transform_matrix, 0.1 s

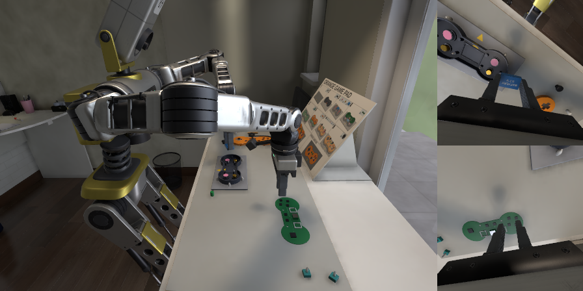R 498 -177 66, 0 1 -100, 4 100 1, 24. L 348 112 75, 0 0 -100, -29 96 0, 41. Base. Camera 370 -725 470, -7 90 -43, 100 4 -7
right matrix: -0.999 0.036 0.001 0.498 0.036 0.999 0.006 -0.177 -0.001 0.006 -1.000 0.066; gripper: 0.024
left matrix: -0.957 -0.289 -0.002 0.348 -0.289 0.957 0.003 0.112 0.001 0.003 -1.000 0.075; gripper: 0.041
base: 0.000 0.000 0.000

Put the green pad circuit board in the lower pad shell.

right matrix: -1.000 0.028 0.001 0.517 0.028 1.000 -0.003 -0.216 -0.001 -0.003 -1.000 0.065
left matrix: -0.995 -0.101 -0.003 0.349 -0.101 0.995 -0.001 0.056 0.003 -0.001 -1.000 0.075; gripper: 0.031
